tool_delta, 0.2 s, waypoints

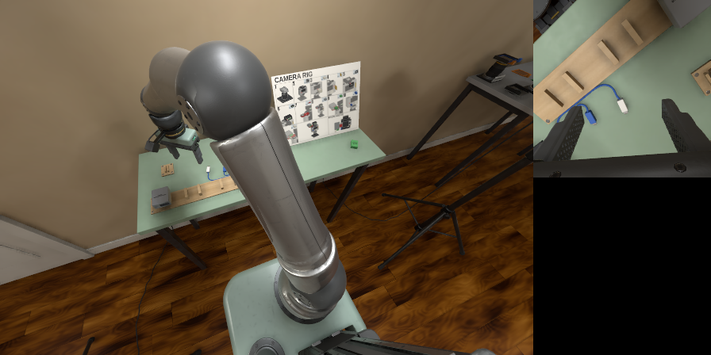R -268 502 454, -1 100 6, -97 -2 24, 77. Base. Camera 665, 0 81 59, 100 0 0

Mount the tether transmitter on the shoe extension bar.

R539531522498499477503 B499500500
